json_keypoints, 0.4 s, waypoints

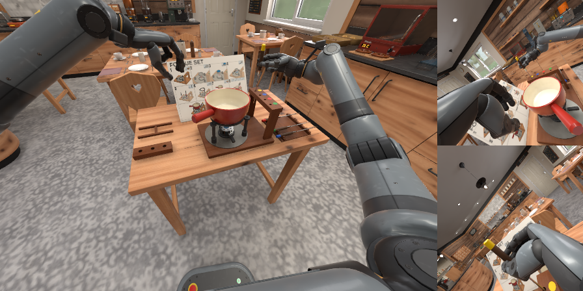R 754 -272 1102, 6 100 -7, 100 -6 0, 9, tips 17 31 123, 24 57 124, 6 57 125, -14 43 56. L 630 61 1125, 21 -26 -94, -61 72 -34, 26, tips 17 -25 123, 25 -68 125, 6 -68 124, -13 -40 67. Base. Camera 131 -11 1287, 70 -9 -71, -13 -99 0
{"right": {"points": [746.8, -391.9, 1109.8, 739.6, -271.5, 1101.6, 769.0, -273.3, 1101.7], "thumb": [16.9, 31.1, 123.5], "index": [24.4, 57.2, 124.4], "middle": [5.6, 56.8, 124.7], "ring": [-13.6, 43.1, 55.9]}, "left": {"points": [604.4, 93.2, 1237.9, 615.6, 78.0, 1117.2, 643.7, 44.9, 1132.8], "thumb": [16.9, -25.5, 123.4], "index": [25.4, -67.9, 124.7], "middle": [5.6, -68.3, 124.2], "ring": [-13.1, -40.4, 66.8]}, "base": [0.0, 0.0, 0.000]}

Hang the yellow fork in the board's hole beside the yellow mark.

{"right": {"points": [747.2, -391.7, 1045.6, 744.6, -271.6, 1037.5, 764.6, -272.8, 1037.5], "thumb": [17.4, 38.5, 121.5], "index": [24.6, 53.0, 123.0], "middle": [5.6, 52.9, 123.1], "ring": [-13.5, 43.1, 55.8]}, "left": {"points": [604.3, 93.3, 1238.3, 615.4, 78.1, 1117.6, 643.3, 45.2, 1133.0], "thumb": [17.0, -25.5, 123.4], "index": [25.8, -67.6, 124.7], "middle": [5.6, -68.3, 124.7], "ring": [-13.3, -40.4, 66.9]}}
